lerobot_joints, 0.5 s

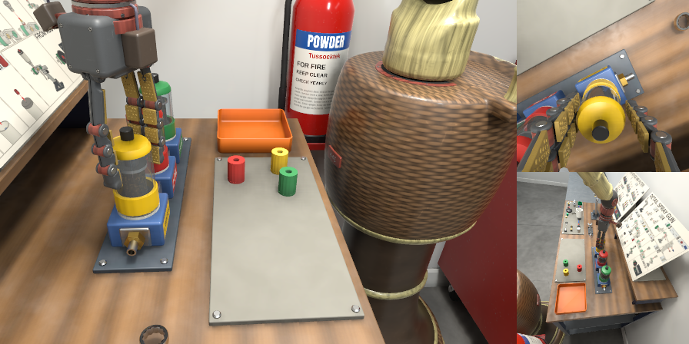R joints -20 23 26 83 0 47 -124, 614 218 988, 0 0 -100, 58 81 0, 60. Torso joints 266. Camera 580 672 1242, -25 -81 -53, -96 27 3
{"j1.pos": -20.5, "j2.pos": 22.9, "j3.pos": 26.3, "j4.pos": 83.4, "j5.pos": -0.1, "j6.pos": 46.9, "j7.pos": -123.7, "grip.pos": 46, "t1.pos": 266.2}

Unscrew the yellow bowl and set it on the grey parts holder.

{"j1.pos": -20.4, "j2.pos": 22.9, "j3.pos": 26.4, "j4.pos": 83.2, "j5.pos": -0.1, "j6.pos": 47.0, "j7.pos": -59.6, "grip.pos": 46, "t1.pos": 266.2}
